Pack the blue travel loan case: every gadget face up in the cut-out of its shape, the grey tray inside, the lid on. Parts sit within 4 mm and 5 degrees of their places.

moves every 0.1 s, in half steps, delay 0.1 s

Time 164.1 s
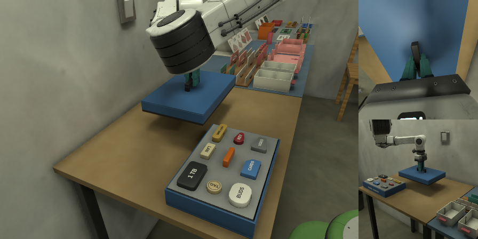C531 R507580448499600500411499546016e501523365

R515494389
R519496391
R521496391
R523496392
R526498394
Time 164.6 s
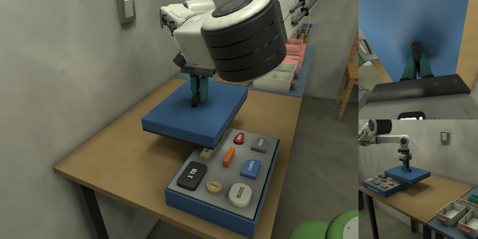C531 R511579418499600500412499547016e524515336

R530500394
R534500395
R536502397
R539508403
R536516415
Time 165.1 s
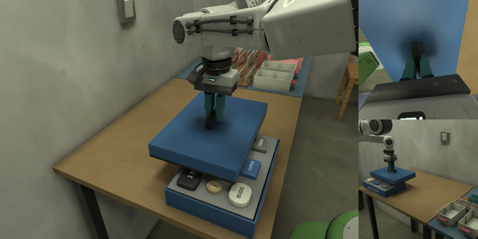C531 R520580390499600501412499547016e557502318

R530524434
R517526460
R508524481
R503514494
hold
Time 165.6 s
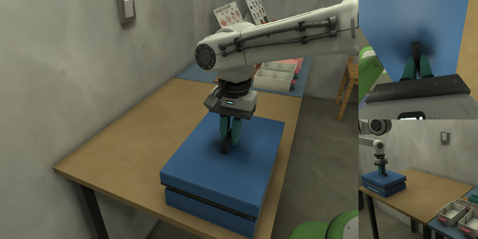C531 R526587375500600500411499546016e576497316

hold
R500496502
hold
R502500502
R502504502
R500510502
R500512500
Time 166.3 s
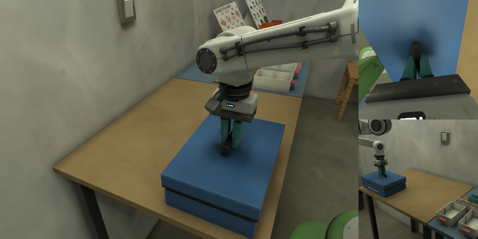C531 R527588375499600500411500546016e576498316

R500514500
R500512500
R500510500
R500506500
hold
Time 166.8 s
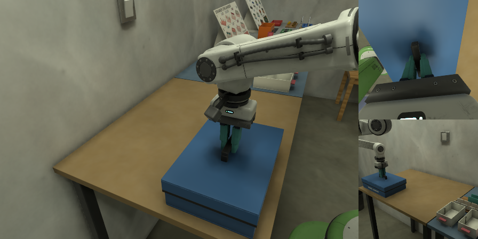C531 R527592375500600500411500546016e575501316

hold
R500504500500500500510
R500504500500500500509
hold
hold
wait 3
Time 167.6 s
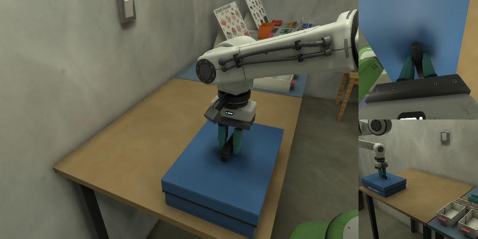C531 R527593375500600500411500546025e575501316

hold
R502488500500500500535
R502474500
R500452500
R500432500
R500422500
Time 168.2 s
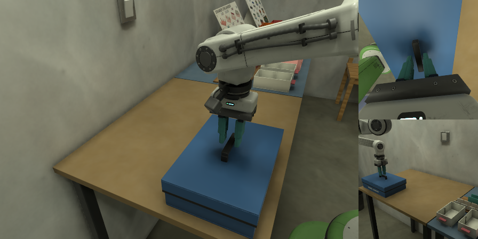C531 R527585375500600500411500546032e576497316

R500422500
R500434500
R500450500
R500472502
hold
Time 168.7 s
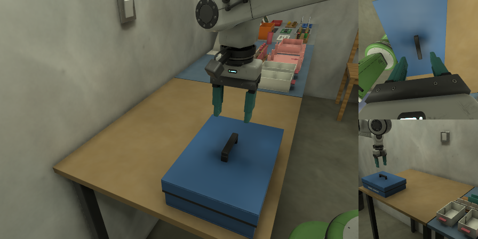C531 R527568375500600500411500546060e578483316

hold
hold
hold
hold
hold
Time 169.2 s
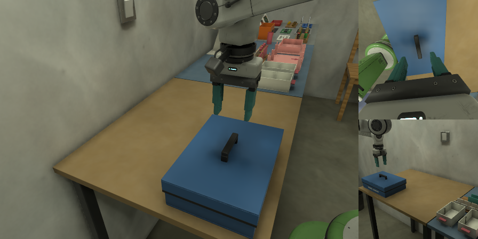C531 R527568375500600500411500546060e578482316

hold
hold
hold
hold
hold
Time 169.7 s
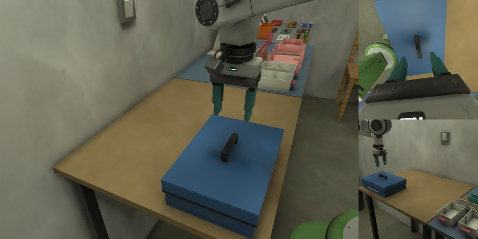C531 R527568375500600500411500546060e578482316

done
